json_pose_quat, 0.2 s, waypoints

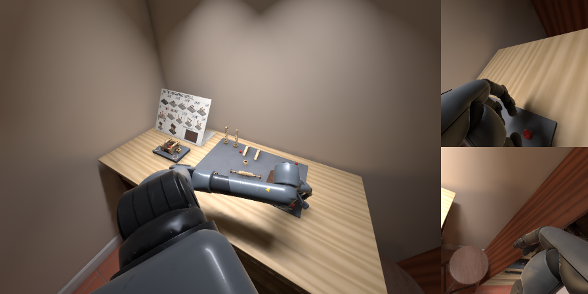R 540 -275 1140, 0 0 -100, 100 0 0, 96, tips 17 -13 122, 29 106 123, 6 107 125, -18 107 121. L 527 208 845, 0 1 -100, -100 10 0, 12, tips 17 -26 107, 26 -67 108, 6 -44 75, -13 -40 67. Base. Head 60 39. Camera 93 74 1400, 39 67 -63, 87 -50 0
{"right": {"position": [0.540, -0.275, 1.140], "rotation": [0.000, -0.707, -0.707, 0.000], "gripper": 0.096, "thumb": [0.017, -0.013, 0.122], "index": [0.029, 0.106, 0.123], "middle": [0.006, 0.107, 0.125], "ring": [-0.018, 0.107, 0.121]}, "left": {"position": [0.527, 0.208, 0.845], "rotation": [0.003, -0.673, 0.740, 0.002], "gripper": 0.012, "thumb": [0.017, -0.026, 0.107], "index": [0.026, -0.067, 0.108], "middle": [0.006, -0.044, 0.075], "ring": [-0.013, -0.040, 0.067]}, "base": [0.000, 0.000, 0.000], "head": [1.046, 0.682]}

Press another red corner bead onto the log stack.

{"right": {"position": [0.541, -0.274, 1.139]}, "left": {"position": [0.527, 0.209, 0.826], "rotation": [0.002, -0.669, 0.743, 0.002], "gripper": 0.014, "index": [0.026, -0.068, 0.108]}, "head": [1.036, 0.682]}
